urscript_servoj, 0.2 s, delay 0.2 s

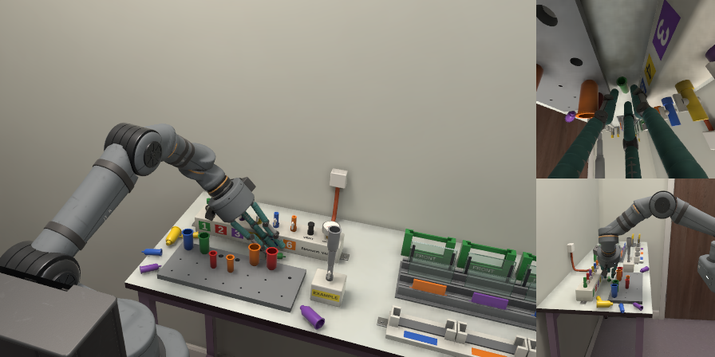R joints -80 88 58 72 -68 59 61, 578 -101 855, 11 -63 -77, 79 52 -32, 28. Torso joints 701. Base. Camera -390 -394 1641, 82 27 -50, 32 -95 2
servoj([-1.3945, 1.5420, 1.0057, 1.2523, -1.1916, 1.0250, 1.0647])
rq_move(199)
set_torso([0.701])
set_base([0.000, 0.000, 0.0000])

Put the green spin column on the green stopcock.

servoj([-1.4015, 1.5496, 1.0356, 1.2466, -1.2033, 1.0044, 1.0987])
